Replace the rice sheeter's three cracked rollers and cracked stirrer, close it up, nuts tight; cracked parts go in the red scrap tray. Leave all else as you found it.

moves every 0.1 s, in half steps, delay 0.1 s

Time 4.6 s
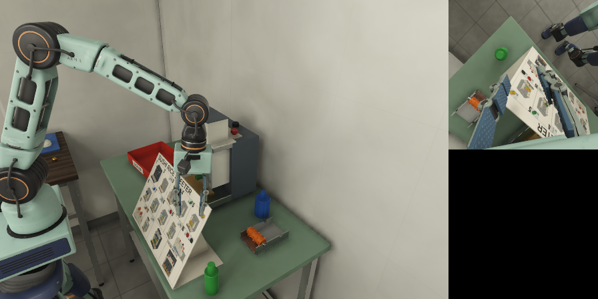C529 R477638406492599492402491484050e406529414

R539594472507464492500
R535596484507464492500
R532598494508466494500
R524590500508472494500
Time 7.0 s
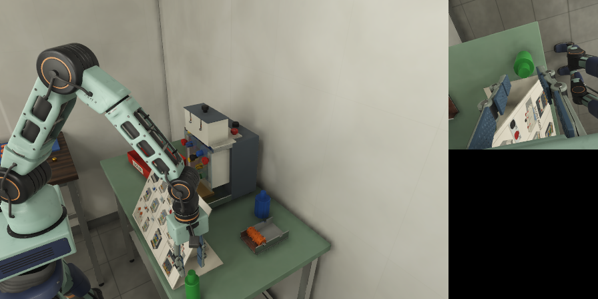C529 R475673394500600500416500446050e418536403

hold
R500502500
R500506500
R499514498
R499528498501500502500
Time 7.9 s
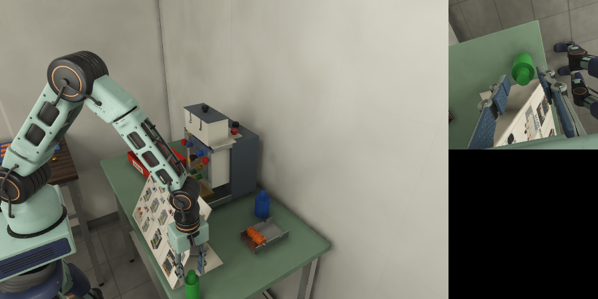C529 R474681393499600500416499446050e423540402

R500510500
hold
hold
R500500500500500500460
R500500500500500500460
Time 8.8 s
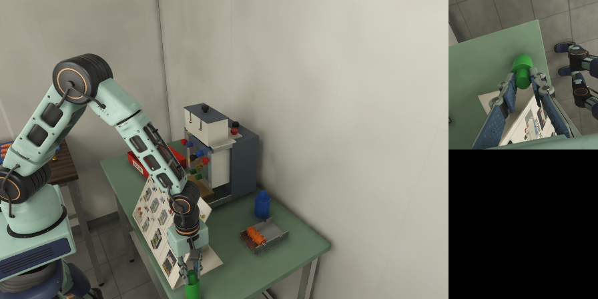C529 R474683394500600500416500446023e425542402

hold
hold
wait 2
R500494500
R500484500
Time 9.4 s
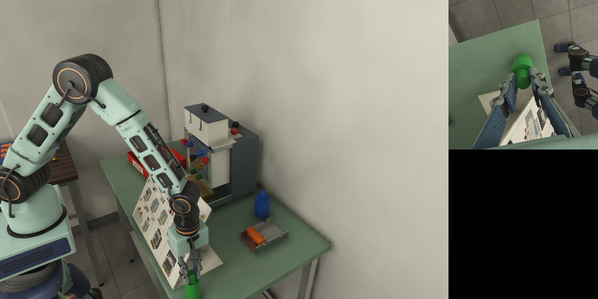C529 R474683394499600500416499446023e425541403

R506470501
R512460503
R528454512500498497500
R546458519
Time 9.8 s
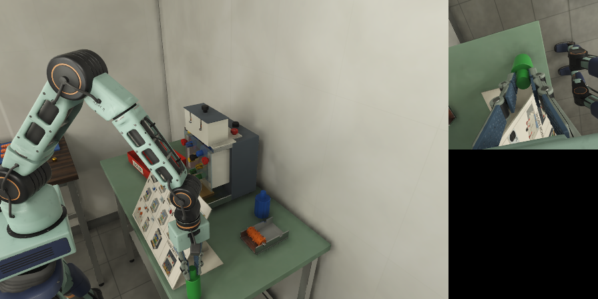C529 R476677394500600500416500446023e421538403

R564466527
R578482535500498500500
R584492540500496500500
R583500543
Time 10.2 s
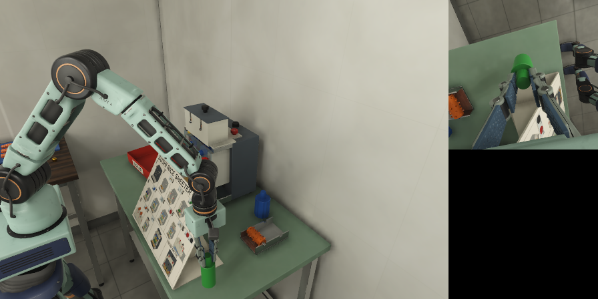C529 R489671399500600500416500445023e424541406

R585506545500500500500
R583508543498500501500
R583510543500500500500
R583512543502502499500
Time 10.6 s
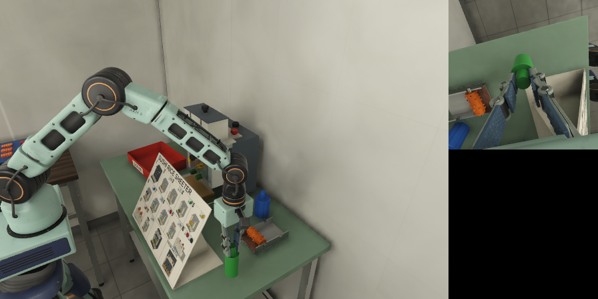C529 R507671409498600499417498444023e435552410

R575518539502504496500
R562524534
R542532524e526550518
R527536513
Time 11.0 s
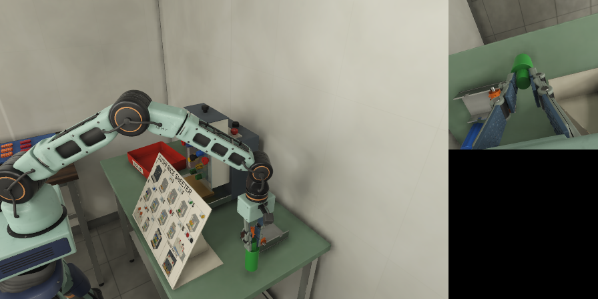C529 R524676418499600500416499446023e446570415

R511532505
R504524502
R500514500
R500508500
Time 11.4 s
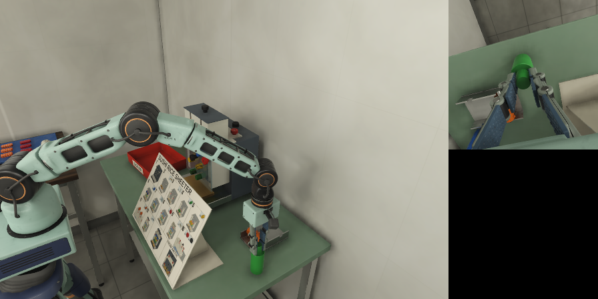C529 R526682419499600500416500446023e448573416

hold
hold
R500500500500502500525
hold
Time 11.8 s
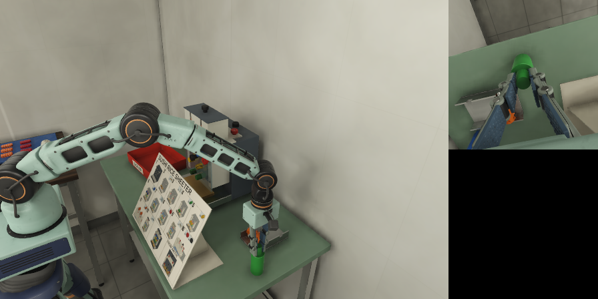C529 R526683419500600500416500446023e448574416

hold
hold
hold
hold
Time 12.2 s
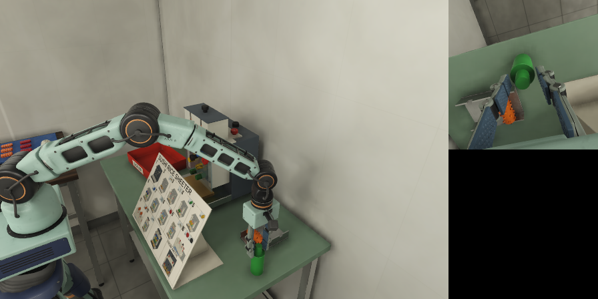C529 R526683419500600500416500447048e448574416

R500496500
R500486500
R497470502
R493454508498498501500
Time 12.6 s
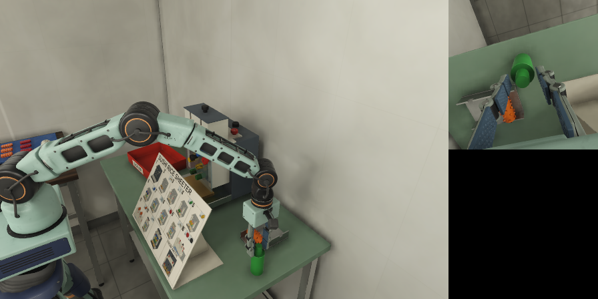C529 R526680419500600500415500447048e447572416

R483444520498498504492
R467444536495496506500
R453448551494496509500
R441450562494496512500
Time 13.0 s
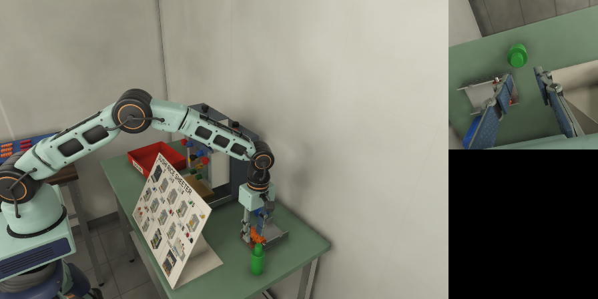C529 R520668426496600497417495444040e442563420

R435452567493498515500
R434452565493502515500
R433450561493504518500
R432444559494504519500
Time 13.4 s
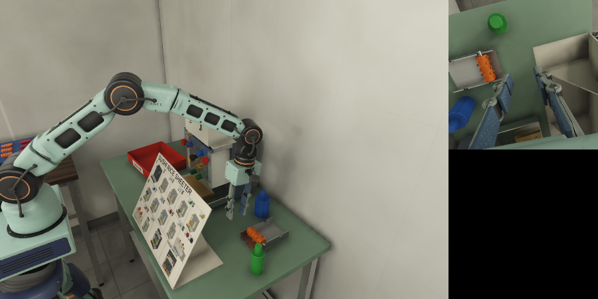C529 R507659439488599493418486445040e437557426

R432444559494506519500
R430444556493508518500
R427446556491506519500
R426450554489504518500
